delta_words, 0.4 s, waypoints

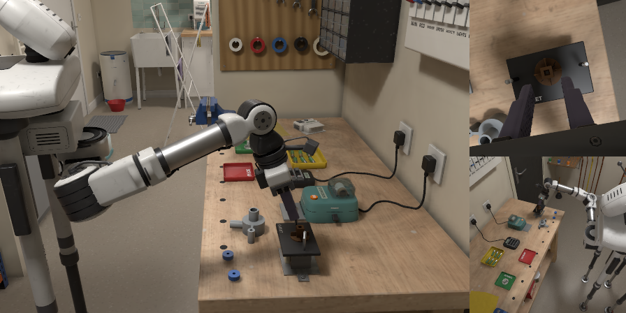R 118 460 808, 35 94 1, 2 0 -100, 32. Base. Camera 597, 0 38 92, 100 1 0

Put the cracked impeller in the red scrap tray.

R right 17 down 44 away 1 tipaway 0 B500500500
